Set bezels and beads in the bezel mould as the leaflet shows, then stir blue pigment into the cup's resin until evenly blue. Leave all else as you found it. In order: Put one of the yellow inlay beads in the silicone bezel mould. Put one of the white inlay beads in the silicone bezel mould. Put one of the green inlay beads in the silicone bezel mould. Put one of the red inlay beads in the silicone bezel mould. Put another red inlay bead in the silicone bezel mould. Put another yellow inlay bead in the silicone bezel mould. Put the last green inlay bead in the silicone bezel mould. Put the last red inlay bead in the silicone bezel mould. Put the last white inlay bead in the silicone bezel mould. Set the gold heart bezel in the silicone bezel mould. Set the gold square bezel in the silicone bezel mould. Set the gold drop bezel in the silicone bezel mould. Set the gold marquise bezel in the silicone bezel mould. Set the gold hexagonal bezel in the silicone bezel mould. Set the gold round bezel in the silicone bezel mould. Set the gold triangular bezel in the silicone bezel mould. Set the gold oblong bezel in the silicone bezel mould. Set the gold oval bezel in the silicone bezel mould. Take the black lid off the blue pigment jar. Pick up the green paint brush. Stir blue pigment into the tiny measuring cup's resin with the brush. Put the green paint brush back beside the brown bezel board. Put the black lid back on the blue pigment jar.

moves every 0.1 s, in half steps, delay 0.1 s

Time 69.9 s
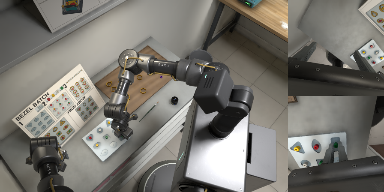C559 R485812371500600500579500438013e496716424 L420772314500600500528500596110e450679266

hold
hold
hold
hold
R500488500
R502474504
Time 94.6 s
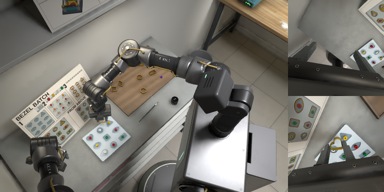C559 R452802385501600500599499511035e491706418 L420772315500600500528500596110e450679266

R433526412500512502500
R455544439500508502500
R477538471
R491518493
hold
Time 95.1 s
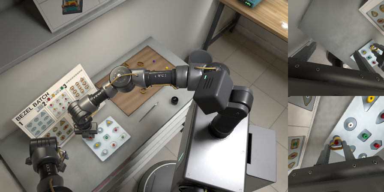C559 R440808368500600500600500504035e487712396 L420772314500600500528500596110e450679266

hold
hold
R500504500
R500510502
R502516504
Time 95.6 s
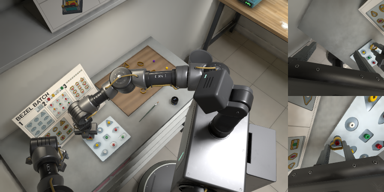C559 R440809369500600500600500504035e488713396 L420772314500600500528500596110e450679266

R502516504
R500514502
R500510498
R500510498
hold
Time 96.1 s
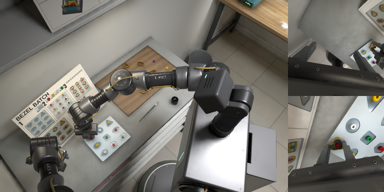C559 R440811369499600500600501504035e488714394 L421771314500600500528500596110e450679266

hold
R500504500
R500500500498498498500
R500498500
hold
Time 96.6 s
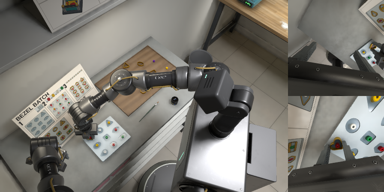C559 R440811369500600500600500504035e488714395 L420772314500600500528500596110e450679266

hold
hold
hold
R500502498
R500504496500498500500
